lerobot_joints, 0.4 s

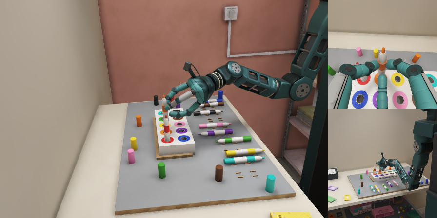R joints 13 12 103 47 -43 86, 654 -88 150, 83 -27 -48, -48 -78 -40, 20, tips 0 -15 152, 14 8 154, -21 12 153. Torso joints 647. Camera 947 638 498, -32 -85 -41, -93 38 -6
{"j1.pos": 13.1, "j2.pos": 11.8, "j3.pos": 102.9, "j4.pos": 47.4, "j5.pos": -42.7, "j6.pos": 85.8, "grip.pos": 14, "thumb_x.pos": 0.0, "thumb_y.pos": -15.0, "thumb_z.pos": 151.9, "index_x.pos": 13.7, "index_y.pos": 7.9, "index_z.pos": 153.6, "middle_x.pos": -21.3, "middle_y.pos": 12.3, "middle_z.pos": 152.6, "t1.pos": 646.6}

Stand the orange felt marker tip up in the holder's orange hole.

{"j1.pos": 12.9, "j2.pos": 11.0, "j3.pos": 100.4, "j4.pos": 51.2, "j5.pos": -39.6, "j6.pos": 80.5, "grip.pos": 4, "thumb_x.pos": 0.0, "thumb_y.pos": -5.9, "thumb_z.pos": 147.3, "index_x.pos": 1.5, "index_y.pos": 0.7, "index_z.pos": 147.1, "middle_x.pos": -21.5, "middle_y.pos": 12.1, "middle_z.pos": 152.2, "t1.pos": 646.6}
